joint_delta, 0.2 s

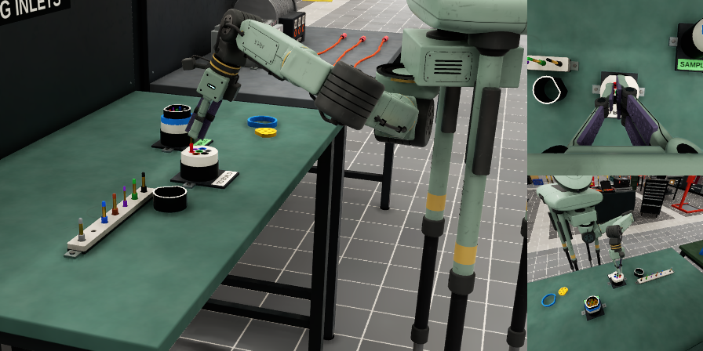R joints -68 108 68 126 80 80 -48, 669 -28 963, 39 -10 -91, -26 -97 0, 3. Torso joints 586. Base. Camera 546 1578 1460, -1 -94 -35, -100 1 2

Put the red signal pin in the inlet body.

R499494513510513491494497
